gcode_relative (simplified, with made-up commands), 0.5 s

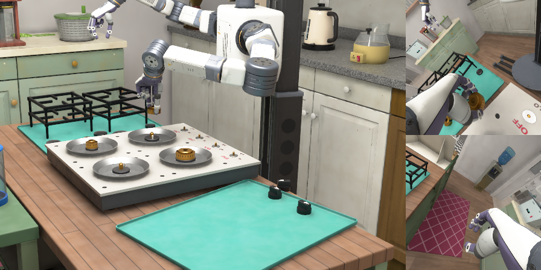R 531 -399 268, 0 -1 -100, 100 1 0, 31, tips 15 24 124, 24 69 126, 6 69 125, -10 40 66, -21 39 60. L 449 263 121, 0 0 -100, -3 100 0, 38, tips 15 -19 124, 24 -71 126, 6 -71 125, -10 -42 56, -22 -42 51. Base. Camera 835 2141 628, -27 -92 -30, -96 28 1

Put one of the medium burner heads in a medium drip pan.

T1 G91 G1 X0.0 Y0.0 Z0.0 A0.0 B0.0 C0.0 S31.0
T2 G91 G1 X10.1 Y36.0 Z-0.3 A0.1 B0.3 C31.2 S22.6
